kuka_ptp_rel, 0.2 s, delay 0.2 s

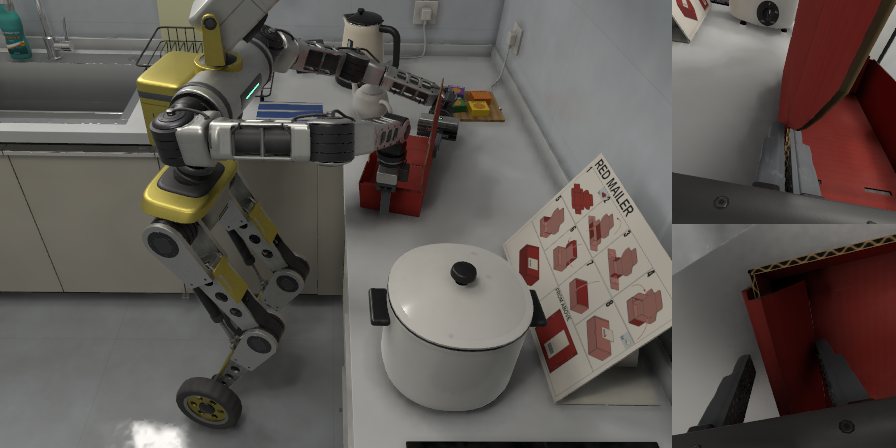R joints 98 -1 -114 81 -78 68 -104, 423 57 31, 0 0 -100, -3 100 0, 54. L joints 57 47 -68 42 -30 92 -109, 503 282 54, 0 -96 -27, -100 0 0, 2. Torso joints 358. Base. Camera 573 -1060 896, -18 74 -64, 97 26 2

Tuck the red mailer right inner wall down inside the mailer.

R: GRIP(54.4)
L: PTP_REL {A1 0.01, A2 -0.02, A3 0.00, A4 -0.05, A5 0.00, A6 0.02, A7 -0.01}
L: GRIP(0.0)
